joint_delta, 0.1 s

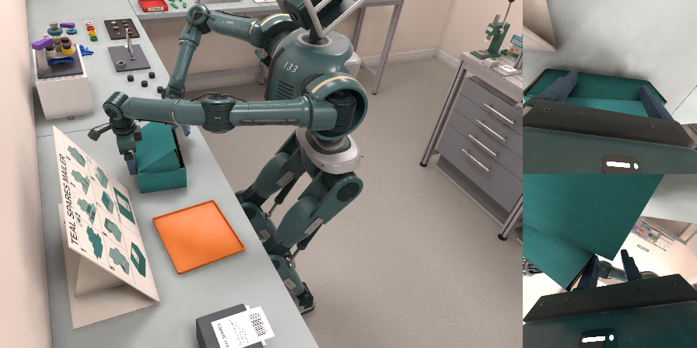R joints 92 48 -136 100 -141 -54 -9, 413 -78 107, 3 100 1, -77 2 -63, 38. L joints 90 -6 -110 35 -63 76 36, 579 -29 56, -8 -16 -98, -2 -99 16, 110. Torso joints 346. Base. Camera 589 1096 915, -29 -71 -64, -95 31 8

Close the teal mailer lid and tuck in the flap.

R452492513477495493556501 L489496498493498495493500 T510 B500500500
